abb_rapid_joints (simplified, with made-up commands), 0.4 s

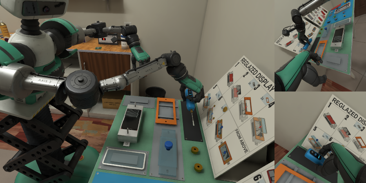R joints 92 2 -66 48 47 -67 45, 728 34 88, 0 13 -99, 100 3 0, 26, tips 15 27 124, 23 68 125, 6 68 125, -9 33 89, -19 36 83. L joints 90 74 -70 123 90 -61 3, 481 185 122, 1 -1 -100, -70 71 -1, 42, tips 15 -18 124, 24 -75 125, 6 -76 125, -10 -40 66, -21 -39 60. Torso joints 170. Base. Camera 595 -656 513, -12 85 -51, 99 15 1
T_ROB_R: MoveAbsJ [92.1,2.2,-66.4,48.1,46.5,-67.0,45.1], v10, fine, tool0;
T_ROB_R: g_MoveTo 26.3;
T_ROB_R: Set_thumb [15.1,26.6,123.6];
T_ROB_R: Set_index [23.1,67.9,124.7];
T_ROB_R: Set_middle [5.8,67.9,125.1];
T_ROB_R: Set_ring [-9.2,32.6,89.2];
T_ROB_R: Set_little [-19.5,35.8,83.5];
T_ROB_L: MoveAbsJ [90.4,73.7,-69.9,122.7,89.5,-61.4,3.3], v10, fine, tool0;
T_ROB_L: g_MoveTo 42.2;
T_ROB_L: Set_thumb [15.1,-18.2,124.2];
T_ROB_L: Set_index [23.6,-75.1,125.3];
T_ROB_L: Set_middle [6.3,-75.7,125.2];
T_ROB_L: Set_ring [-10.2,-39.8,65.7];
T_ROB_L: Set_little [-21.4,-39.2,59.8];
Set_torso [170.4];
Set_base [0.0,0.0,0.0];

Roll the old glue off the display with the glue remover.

T_ROB_R: MoveAbsJ [86.1,17.9,-62.7,75.6,54.6,-72.1,34.9], v300, fine, tool0;
T_ROB_R: g_MoveTo 11.3;
T_ROB_R: Set_thumb [17.0,51.6,114.7];
T_ROB_R: Set_index [22.2,55.5,121.4];
T_ROB_R: Set_middle [5.9,56.1,120.5];
T_ROB_R: Set_ring [-9.1,29.9,85.1];
T_ROB_R: Set_little [-18.7,36.8,88.1];
T_ROB_L: MoveAbsJ [90.4,73.8,-69.9,122.7,89.6,-61.4,3.3], v10, fine, tool0;
T_ROB_L: g_MoveTo 42.7;
T_ROB_L: Set_thumb [15.1,-18.9,124.1];
T_ROB_L: Set_middle [6.3,-75.8,125.1];
T_ROB_L: Set_ring [-10.2,-39.8,65.6];
T_ROB_L: Set_little [-20.5,-38.5,59.4];
Set_base [0.0,-0.1,0.0];
